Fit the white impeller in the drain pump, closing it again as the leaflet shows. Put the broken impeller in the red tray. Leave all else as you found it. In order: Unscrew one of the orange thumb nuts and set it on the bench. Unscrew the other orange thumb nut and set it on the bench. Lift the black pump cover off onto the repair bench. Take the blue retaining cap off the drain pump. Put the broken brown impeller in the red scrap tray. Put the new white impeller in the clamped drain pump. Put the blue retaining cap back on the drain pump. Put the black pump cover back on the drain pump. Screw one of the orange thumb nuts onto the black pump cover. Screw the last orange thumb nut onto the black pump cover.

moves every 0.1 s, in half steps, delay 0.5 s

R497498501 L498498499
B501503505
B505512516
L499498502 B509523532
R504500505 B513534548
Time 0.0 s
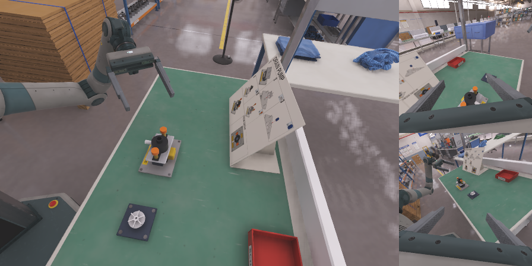C549 R406577215538557573564540435128e331602140 L471588355549541424416500446128e389629414

L502504508 B516543560
B518550568
B518552572
B518551572
B517547566
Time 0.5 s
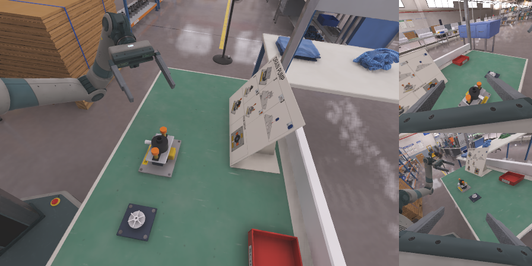C549 R415577225534557575569540439128e342602144 L472587369554542427420501440128e388629421

B515541557
B511532545
B508520530
B504508513
hold
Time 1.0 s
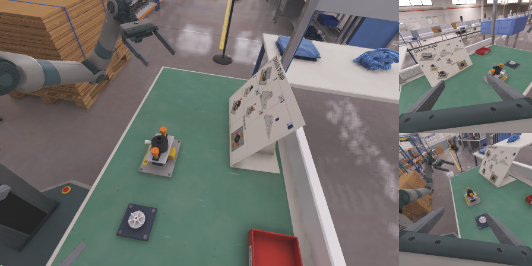C549 R449577276514557581581540458128e396602176 L468588429571541442437500422128e374629456

hold
hold
hold
hold
hold
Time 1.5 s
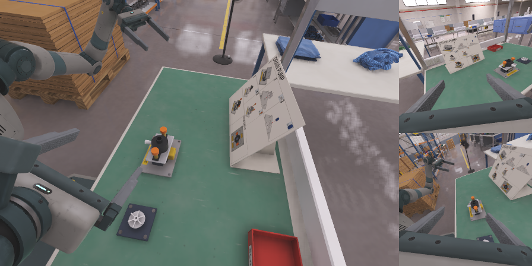C549 R460577301504557582586540468128e423602200 L461588455577541451446500416128e362629475

hold
hold
hold
hold
R497498494497504501500 L496506482505518503500
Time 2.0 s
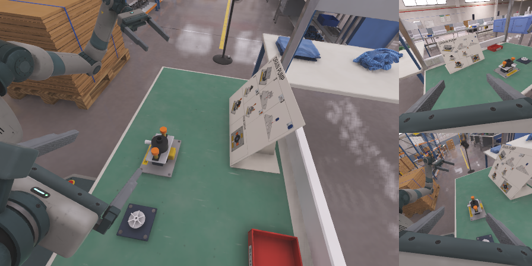C549 R460577300504557582586540468128e423602200 L461588455577541451446500416128e362629474

R496496486493508501500 L497516460510538508500
R496494479486514501500 L498530430512568507500
R497494473478520502500 L496538409511592504500
R495494468476526503500 L494540396506604494500
R494492465476528503500 L493534393500606484500e564430520
R495492463477530501500 L496528392495598472500e564440513
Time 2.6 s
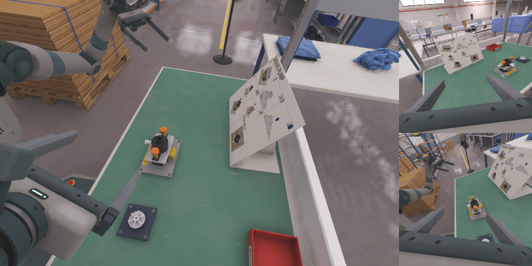C549 R460577300505558582585540467128e423602200 L461588453574543448443501418128e362629474

R494490465478530499500 L499522394492588461500
R494492465478528499500 L504520395491578454500
R494490465480528498500 L508516395497568448500e568460497
R494490465480528498500 L511512394502560444500e562444500
R494490465481528496500 L512508397511554440500e563440498
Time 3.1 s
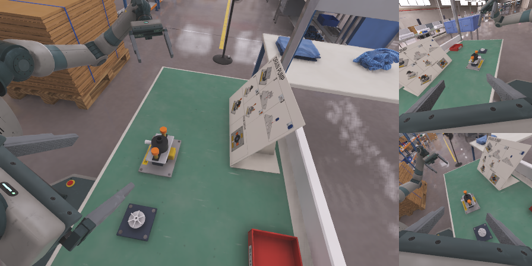C549 R460576294516569571578535448128e422593196 L461596435530546416405506470128e372617479

R493490467482528495500 L512506404518546439500e571470484
R494490469485526494500 L515504408528540438500e580496471
R496490470485526494500e487450486 L519502412534536439500
R497490469485528494500e482440483 L520500410539536437500
R495490468486528492500e473430478 L522496411544538437500
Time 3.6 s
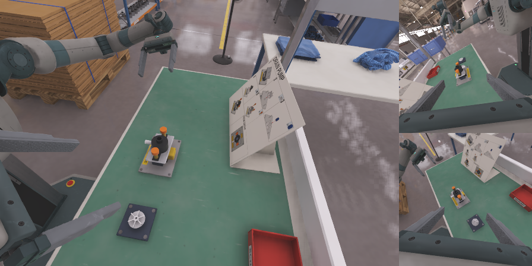C549 R459574287530578555566525429128e421582193 L463600413496540408410538521128e386608479

R493490467486528492500e474434481 L523496410551542437500
R493488467487528490500e475438484 L525494406556548437500
R494488469489526491500e481448489 L527492403559554439500
R495488472491524491500e483458490 L528490401562562443500
R496490475493520492500e485464494 L529490402565566449500e641432375
